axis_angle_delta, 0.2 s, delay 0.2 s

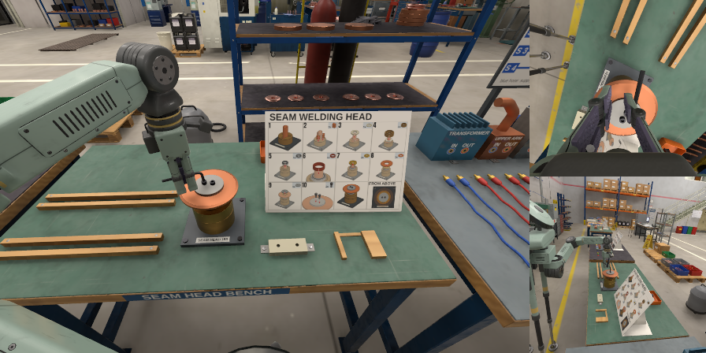R 645 155 192, 1 -1 -100, 92 39 1, 20. Base. Head -4 40. Camera 240 -5 538, 76 -5 -64, -6 -100 0

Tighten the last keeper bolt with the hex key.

position: 8.2 -1.8 -0.1; rotation: 0.02 0.01 1.00 23.6; gripper: 2.0
base: 0.0 0.0 0.0
head: -0.2 0.0
